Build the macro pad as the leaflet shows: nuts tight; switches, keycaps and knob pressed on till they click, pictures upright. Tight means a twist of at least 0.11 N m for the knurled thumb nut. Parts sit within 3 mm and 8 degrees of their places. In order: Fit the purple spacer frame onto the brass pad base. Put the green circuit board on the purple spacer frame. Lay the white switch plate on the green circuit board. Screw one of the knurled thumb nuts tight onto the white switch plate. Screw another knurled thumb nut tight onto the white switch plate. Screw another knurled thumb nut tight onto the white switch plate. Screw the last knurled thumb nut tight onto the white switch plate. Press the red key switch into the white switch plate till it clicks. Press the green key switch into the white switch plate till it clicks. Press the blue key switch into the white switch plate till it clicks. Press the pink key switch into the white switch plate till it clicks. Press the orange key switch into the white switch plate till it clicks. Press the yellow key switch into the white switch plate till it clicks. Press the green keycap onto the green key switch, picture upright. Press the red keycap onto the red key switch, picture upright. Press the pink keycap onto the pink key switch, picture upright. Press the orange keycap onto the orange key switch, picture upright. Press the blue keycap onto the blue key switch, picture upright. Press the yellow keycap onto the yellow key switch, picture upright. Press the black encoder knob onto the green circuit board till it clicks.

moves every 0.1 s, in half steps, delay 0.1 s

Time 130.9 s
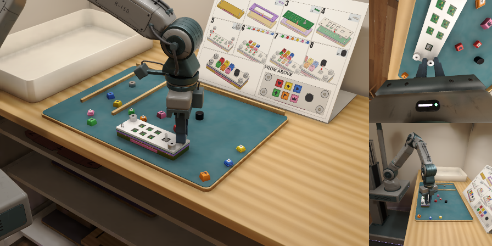C531 R496650487499600501526500597017e419559511

R505498497498628497500
R502498496499628498500e505538548
R502498496497628499500
R502498496497628499500
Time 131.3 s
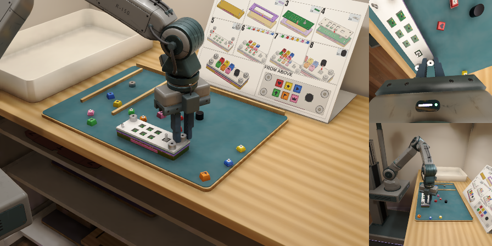C531 R497650487500600501591500540017e420565520

R502498496497628499500
R502498496499628498500e509546539
R502498496499628498500
R502498496499628498500
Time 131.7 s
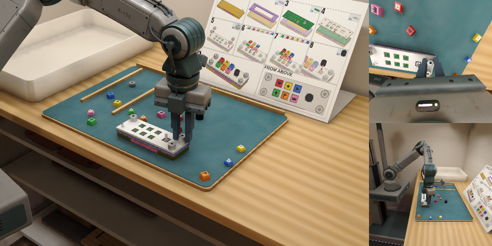C531 R497650487500600501589501454017e421574528

R501496497499628498500e512548532
R501496497497620499500
R502496499498578501500
R502496499500532500500
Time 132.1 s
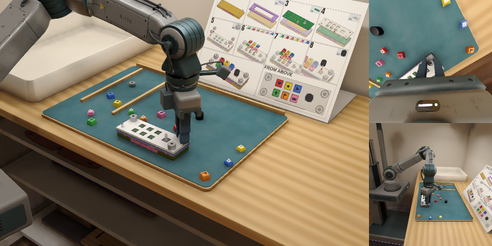C531 R497650487500600500521500402017e423583535

hold
hold
R500500500500500500500
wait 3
R499498498500448500510
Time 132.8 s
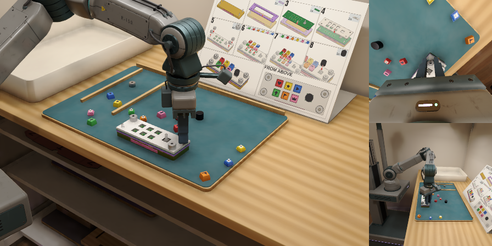C531 R497650487500600500506500400017e424585536

R501498497500400500507e491464480
R501498497500374500500
R500500500500372500500
R500500500500372500500e490456467
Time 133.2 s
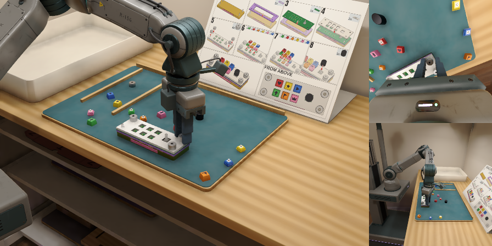C531 R497650486500600500558500418024e422579532

R499500498501372502500
R500500500501372502500
R500498500501372502500e493460460
R500498500500372500500
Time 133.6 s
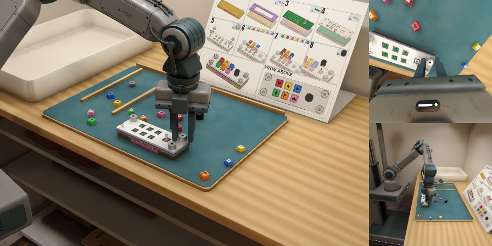C531 R497650486500600500600500495024e420570524

R499500503500372500500
R500500500500374500500e495466456
R500500500501374502500
R500502500501372502500
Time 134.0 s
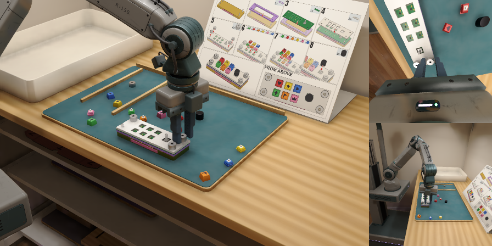C531 R497650486500600500567500575024e419562516

R499500498501372502500e498476457
R500500500502372499500
R499500503500372500500
R500498500500372500500e500482461
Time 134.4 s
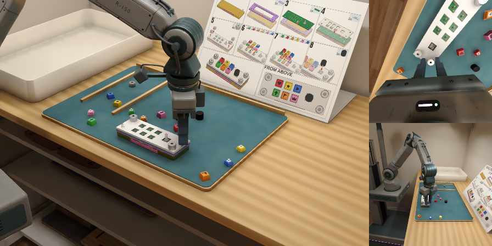C531 R497650486500600500483500599024e419557507

R500500500501372502500
R500500500501372502500
R499500498501374502500
R500500500502374499500e501490469
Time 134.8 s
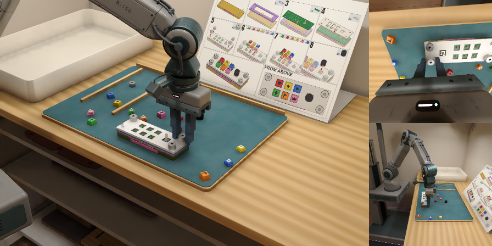C531 R497650486500600500412500548024e419554498

R500500500502372499500
R498500501500372500500
R500500500500372500500
R500502500501372502500
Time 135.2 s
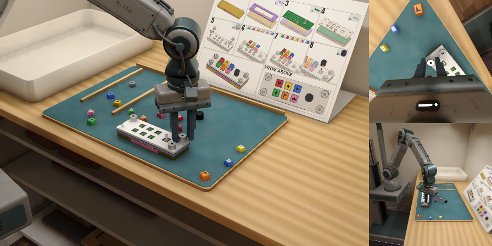C531 R497650486500600500408500462024e419551492

R500500500503380501500e502498476
R500498500502422499500
hold
hold
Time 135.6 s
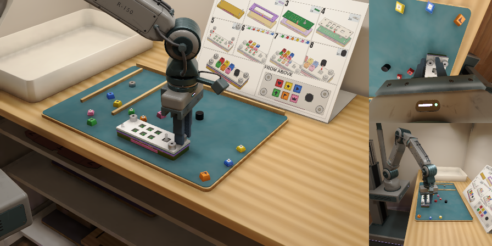C531 R497650486500600500461500408024e419551487

hold
R500502500498550501490
R500500500498600501500
R500500500498626501500
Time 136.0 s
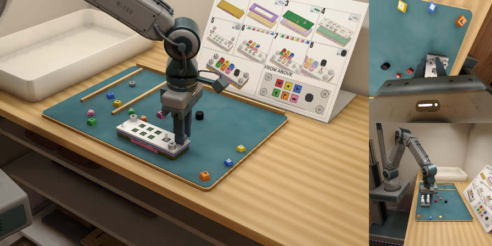C531 R497650486500600500453500412019e419551487

R500500500500628500500
R500500500499628498500
R500500500499628498496e497508539
R500500500497628499500
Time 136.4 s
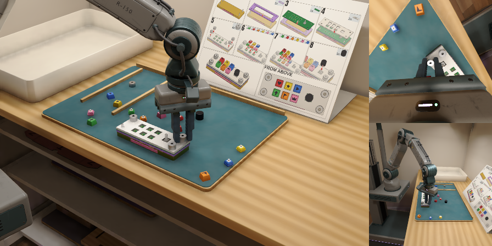C531 R497650486500600500402500481017e419552492

R500500500498628501500
R502500499500628500500
R502500499499628498500
R502498499499628498500e500518544
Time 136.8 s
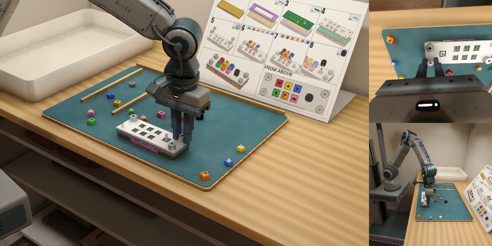C531 R497650486500600500424500565017e419554500

R502498499499628498500
R502498499499628498500
R502498499497628499500
R503498498497628499500e505530548
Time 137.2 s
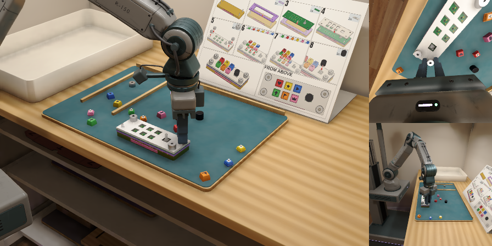C531 R497650487500600500504500600017e418558509

R503498498499628498500
R503498498499628498500
R502498496499628498500e506538545
R502498496499628498500
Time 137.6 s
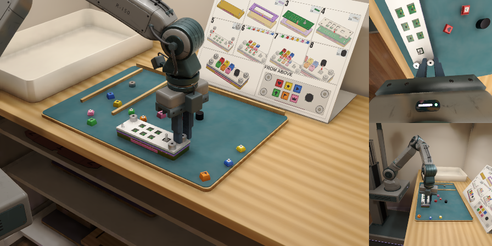C531 R497650487500600500580500560017e419564518

R501498497497628499500
R501498497497628499500e509544543
R501498497499628498500
R501498497499628498500
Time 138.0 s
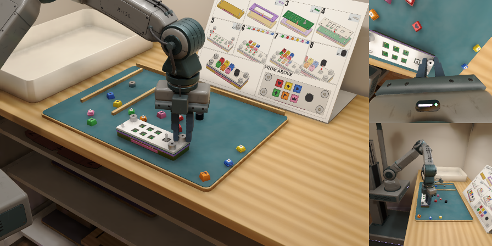C531 R497650487499600500597501474017e421572527

R501496497499628498500e511548535
R501496497500628500500
R502496499499620498500
R501496497499578498500
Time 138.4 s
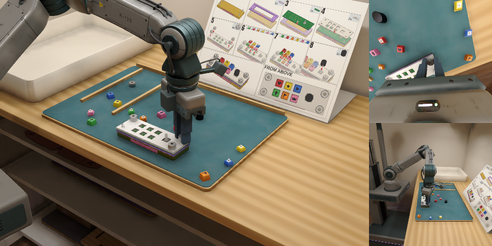C531 R497650487500600500540500409017e423581534

hold
hold
R502496499500500500500
hold
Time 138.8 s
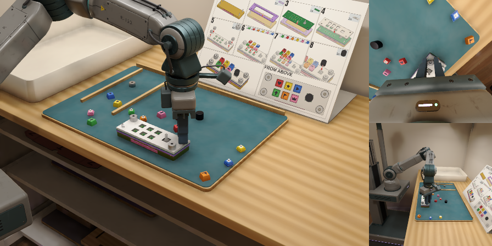C531 R497650486500600500507500400017e423584535

hold
R500500500500500500500
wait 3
R499498498500448500510
R501498497500400500507e491464477
R501498497500374500500
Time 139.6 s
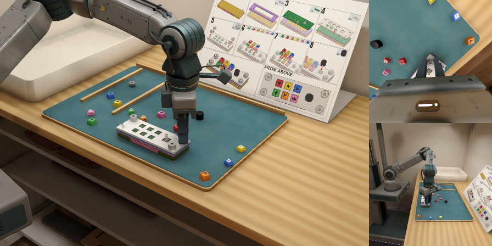C531 R497650487500600500518500402027e423583535

R500500500500372500500
R500500500501372502500e492456467
R500500500501374502500
R501500502500372500500
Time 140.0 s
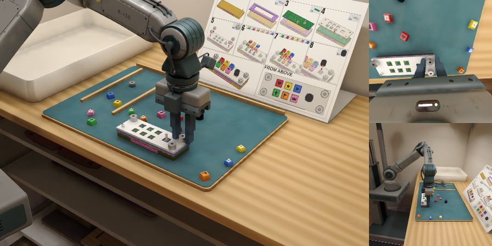C531 R497650486500600500588500452024e421574528

R498498501500372500500e490460459
R499500498500372500500
R500502500501374502500
R499500498501374502500e497468455
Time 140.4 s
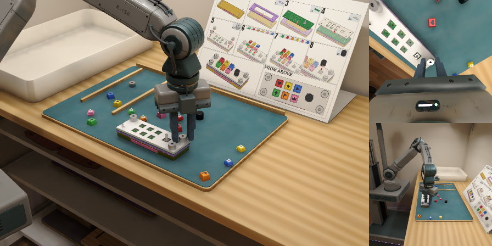C531 R497650486500600500592500538024e420565520

R500498500501372502500
R501500502500372500500
R500500500500372500500e496476458
R498500501500374500500
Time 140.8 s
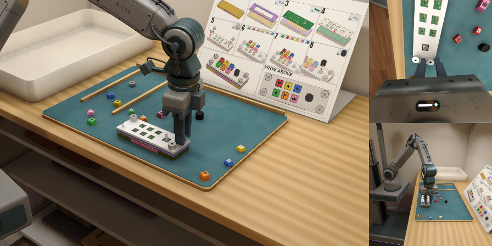C531 R497650486500600500528500596024e419559510

R500500500501374502500
R499500498501372502500e503482461
R500500500501372502500
R499500503502372499500
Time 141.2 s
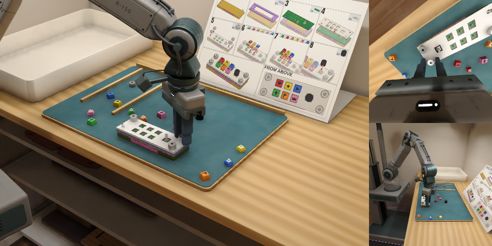C531 R497650486500600500443500582024e419555502

R500500500503374501500
R499500498501374502500e501492469
R500500500500372500500
R501500502502372499500
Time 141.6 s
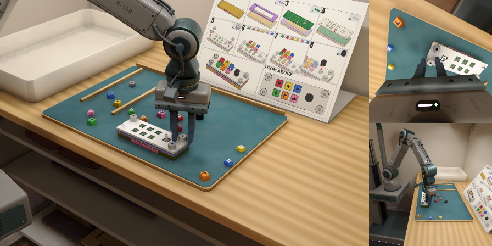C531 R497650486499600500400499507024e419552495

R500498500503372501500
R500500500501374502500
R500500500500382500500e501496478
R500500500502422499500
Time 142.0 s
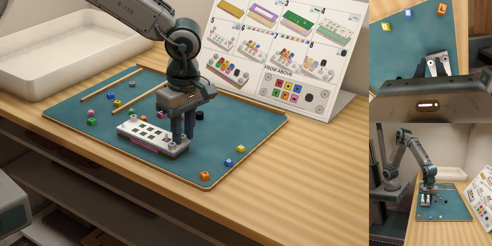C531 R497650486499600500432500426024e419551488

hold
R500500500500494500500
hold
hold
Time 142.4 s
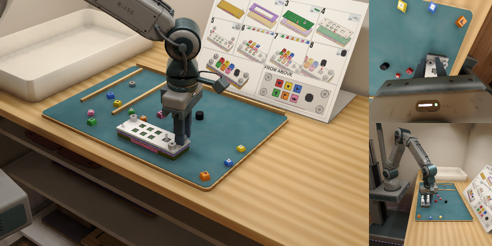C531 R497650486500600500462500408024e419551486

R500500500500552500490
R500500500500600500500
R500500500500626500500
R500500500499628498500
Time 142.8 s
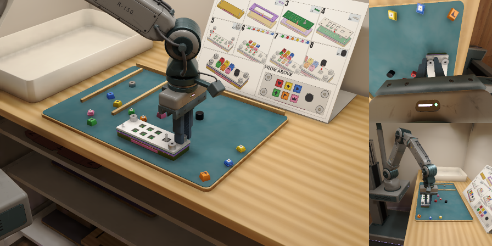C531 R497650486500600500434500425017e419551488

R500500500497628499496e496508537
R500500500498628501500
R500500500498628501500
R500500500500628500500
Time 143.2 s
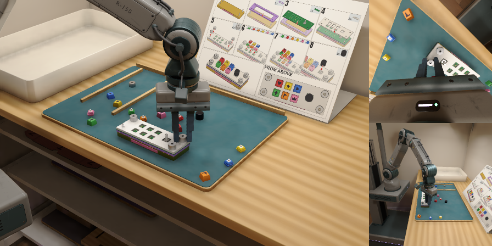C531 R497650486500600500400500505017e419552494

R500500500499628498500e498514540
R500500500497628499500
R500500500497628499500
R502498499500628500500
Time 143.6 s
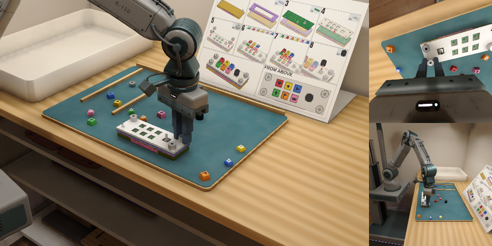C531 R497650486500600500442500581017e418555502

R502498499499628498500e503522545
R502498499499628498500
R502498499499628498500
R501498497499626498500e504530546
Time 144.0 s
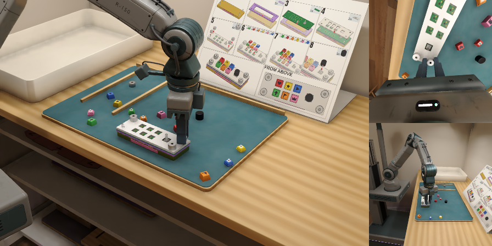C531 R497650486500600500527500596017e419559511

R501498497499626498500
R501498497497628499500
R501498497500628500500e507540544
R502498499500628500500
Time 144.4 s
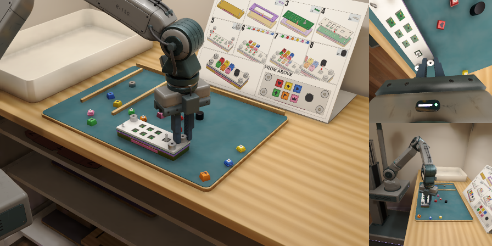C531 R497650486500600500592500539017e420565520

R502498499499628498500
R502498499497628499500
R501498497497628499500e509546539
R501496497499628498500
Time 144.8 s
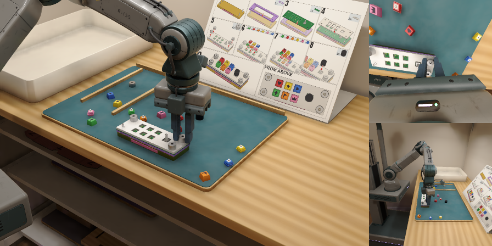C531 R497650487500600500588500453017e421574528

R501496497499628498500e510548533
R501496497499620498500
R502498499500578500500
R502496499500532500500
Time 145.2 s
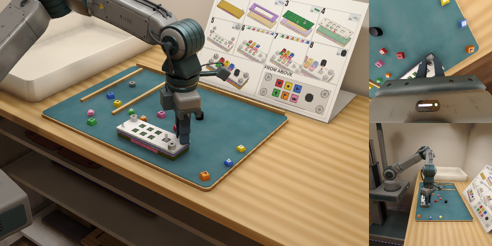C531 R497651486500600500520500402017e423583535

hold
hold
R501496497500452500510
R501498497500406500507e492468482
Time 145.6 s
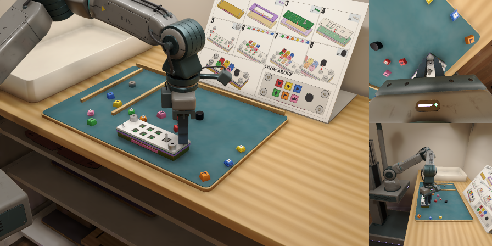C531 R497651486500600500505500400017e424584535

R499500498500380500500
R498502501500380500500
R498500501500380500500e491458468
R500500500501380502500
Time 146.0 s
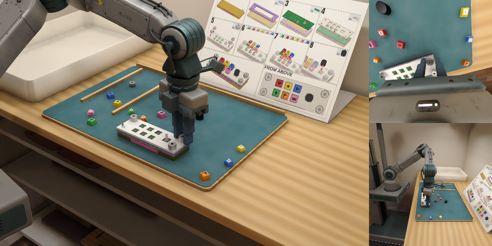C531 R497650486500600500571500429024e422576530

R500500500501378502500
R500500500500378500500e492462463
R498500501500380500500
R499500503500380500500
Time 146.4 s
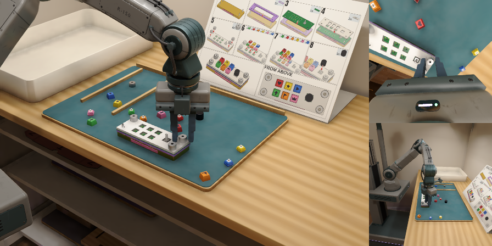C531 R497650486500600500600500506024e420568523

R500498500501380502500e496466458
R499500498501380502500
R500502500501380502500
R500500500500380500500e497476460
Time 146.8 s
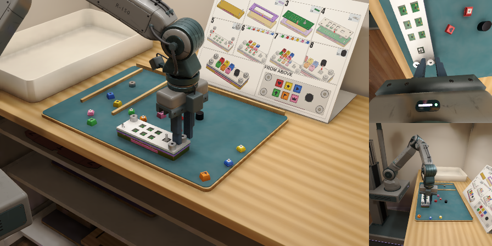C531 R497650486500600500562500579024e419562515

R500498500500380500500
R498500501501380502500
R501500497503380501500e501482462
R500500500503380501500
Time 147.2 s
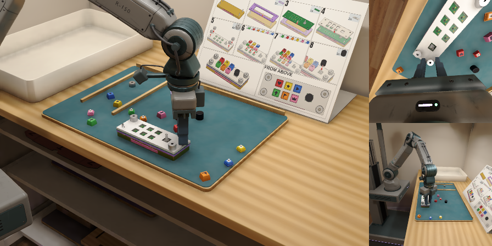C531 R497650486500600500482500598024e419557506

R499500503500380500500
R500500500500388500500
R500500500500426500500
hold
